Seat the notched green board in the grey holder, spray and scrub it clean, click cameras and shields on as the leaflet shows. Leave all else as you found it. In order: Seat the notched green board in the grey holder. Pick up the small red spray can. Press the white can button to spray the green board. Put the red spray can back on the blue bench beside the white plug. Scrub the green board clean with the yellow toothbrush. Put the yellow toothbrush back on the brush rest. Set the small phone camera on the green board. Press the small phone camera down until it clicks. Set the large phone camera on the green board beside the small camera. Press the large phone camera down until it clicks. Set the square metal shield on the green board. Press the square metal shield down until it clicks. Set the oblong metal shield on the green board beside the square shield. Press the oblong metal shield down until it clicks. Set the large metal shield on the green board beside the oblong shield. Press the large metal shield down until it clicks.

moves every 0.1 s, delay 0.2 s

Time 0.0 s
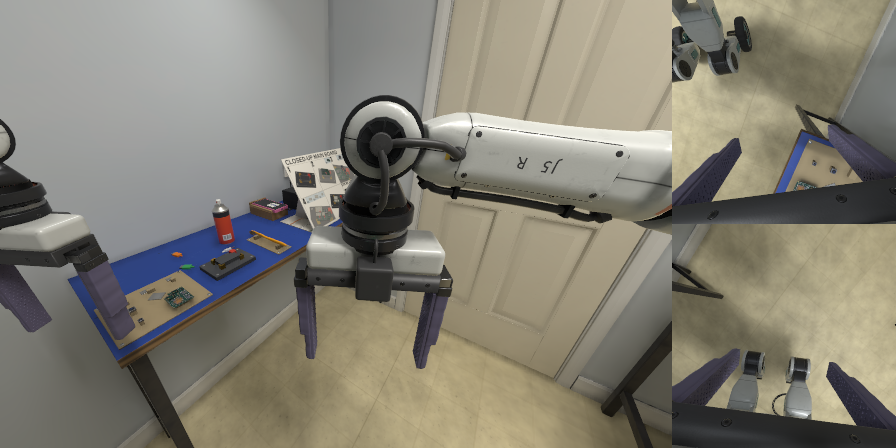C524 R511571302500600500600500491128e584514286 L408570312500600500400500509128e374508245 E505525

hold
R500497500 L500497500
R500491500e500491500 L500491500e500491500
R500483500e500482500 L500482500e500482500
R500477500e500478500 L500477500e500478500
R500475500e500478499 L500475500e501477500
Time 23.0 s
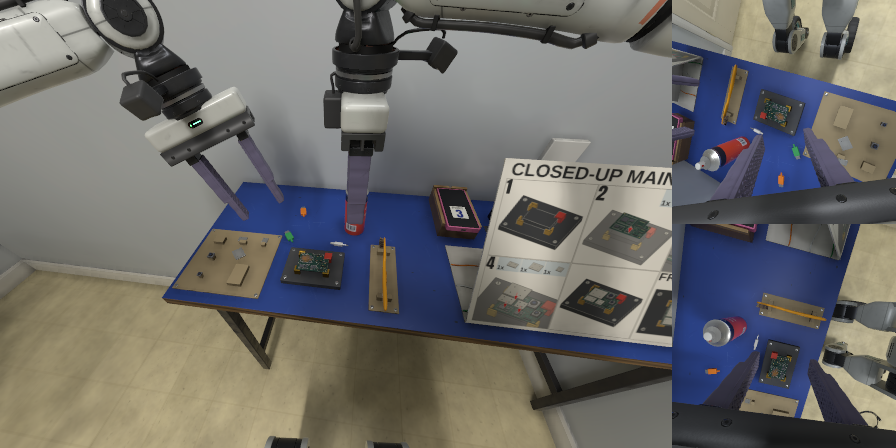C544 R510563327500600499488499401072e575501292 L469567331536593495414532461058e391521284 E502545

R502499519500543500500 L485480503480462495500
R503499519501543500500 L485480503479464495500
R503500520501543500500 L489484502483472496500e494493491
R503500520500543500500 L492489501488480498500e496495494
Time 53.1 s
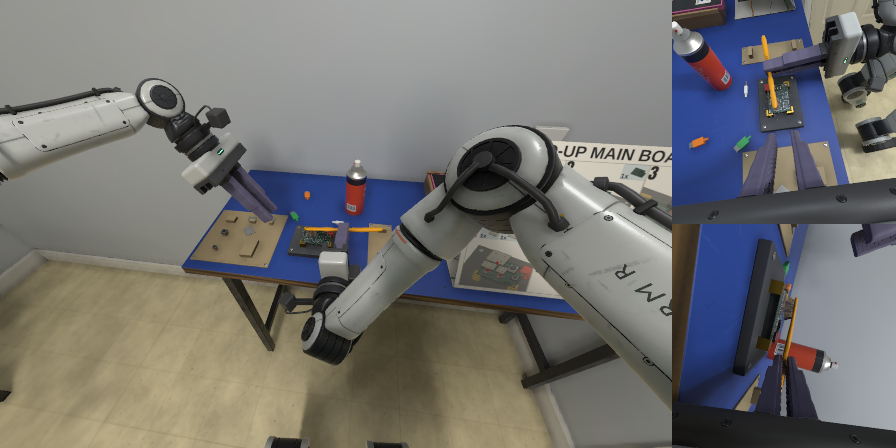C544 R508600349512513598492401514007e543533299 L465590348553585493487500401021e393532288 E502545

R484502503
R483503502
R496502500
R510502498
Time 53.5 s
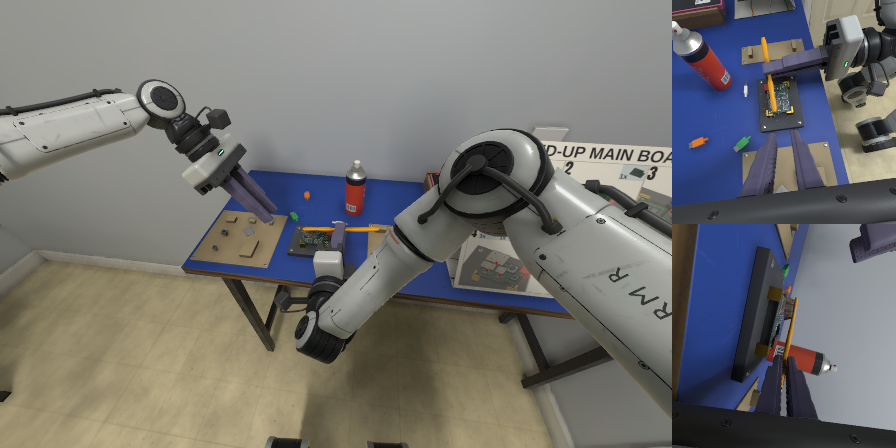C544 R504600350513513598491401515007e541533298 L465590348553585493488500401021e393532288 E502545

R518502498
R518502498
R506502500
R492502502
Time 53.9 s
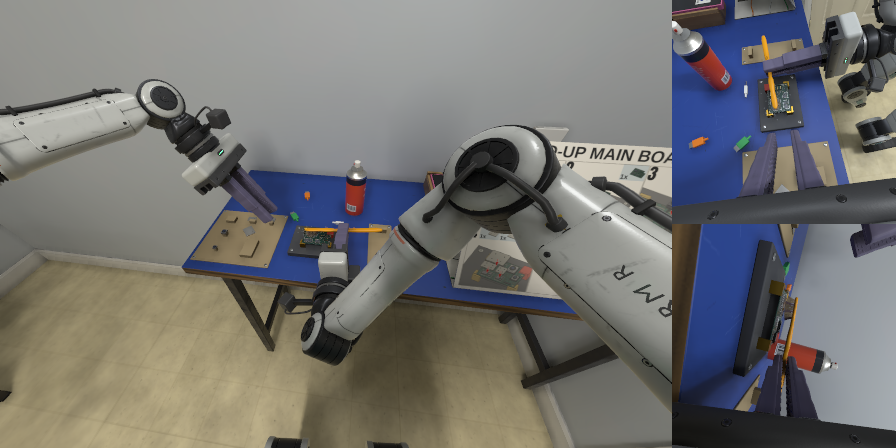C544 R508600349512513598492401514007e542532298 L465590348553585493487500401021e393532288 E502545

R484502503e492505498
R483503502499500498500
R496502500
R510502498
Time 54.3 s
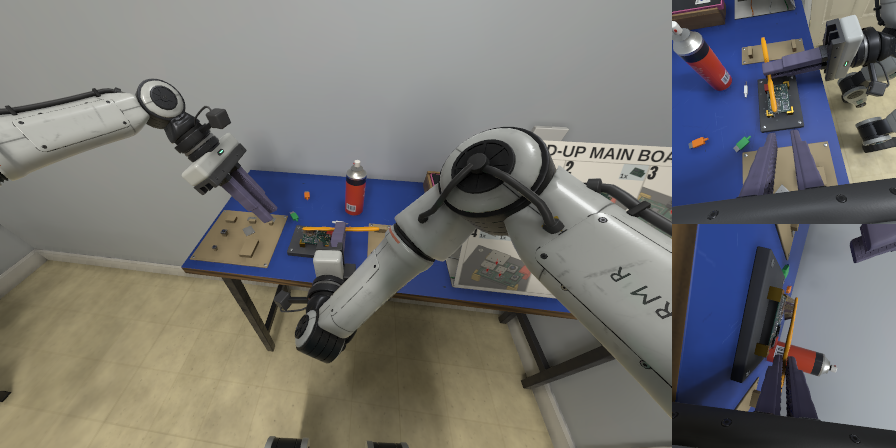C544 R504600350513513598491401515007e541532298 L465589348553585493488500401021e393532288 E502545

R518502498
R520502498
R513502499
hold
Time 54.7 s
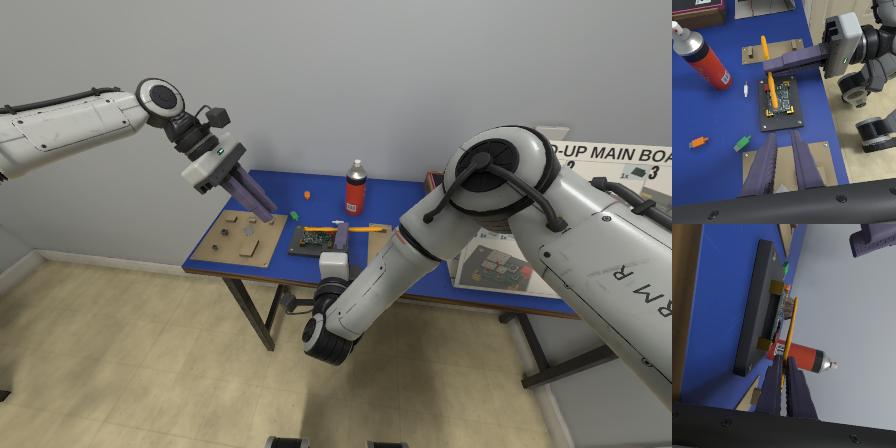C544 R508600349511512599492401513007e542532298 L465589348553585493487500401021e393532288 E502545

hold
R496502501
R488502501
R482502501
